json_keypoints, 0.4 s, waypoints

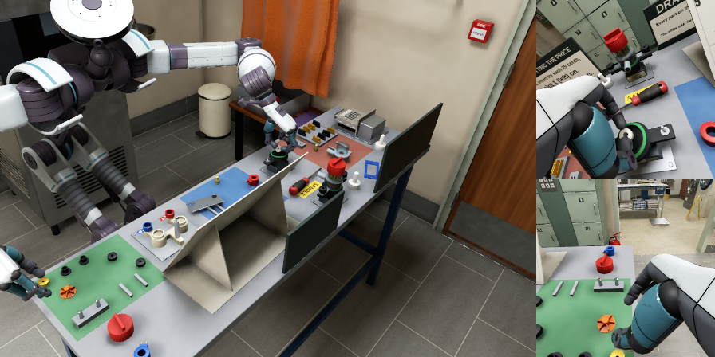R 526 -619 66, 26 47 -84, 88 -47 0, 28, tips 21 25 153, 22 91 155, 8 54 93. L 759 193 85, 1 0 -100, -100 -3 -1, 6, tips 24 -38 134, 27 -73 134, 9 -55 80. Base. Camera 1272 -976 915, -34 72 -60, 88 47 6
{"right": {"points": [494.8, -676.1, 166.9, 504.4, -608.0, 65.7, 546.6, -630.6, 65.8], "thumb": [21.2, 24.6, 153.4], "index": [22.0, 91.3, 155.0], "middle": [8.3, 54.4, 92.8]}, "left": {"points": [758.0, 193.0, 205.3, 746.2, 192.1, 85.2, 772.0, 193.0, 85.4], "thumb": [24.3, -37.9, 133.6], "index": [26.8, -73.3, 134.4], "middle": [8.8, -55.0, 79.9]}, "base": [0.0, 0.0, 0.000]}

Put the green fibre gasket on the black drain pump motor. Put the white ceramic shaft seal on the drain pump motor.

{"right": {"points": [496.2, -676.2, 166.6, 505.7, -608.0, 65.4, 548.0, -630.7, 65.4], "thumb": [21.3, 24.1, 153.4], "index": [21.9, 90.8, 155.0], "middle": [8.2, 54.3, 93.4]}, "left": {"points": [758.9, 193.4, 185.7, 749.3, 192.8, 65.6, 769.3, 193.4, 65.7], "thumb": [26.3, -57.1, 124.6], "index": [29.9, -57.3, 126.0], "middle": [8.8, -56.0, 78.9]}}
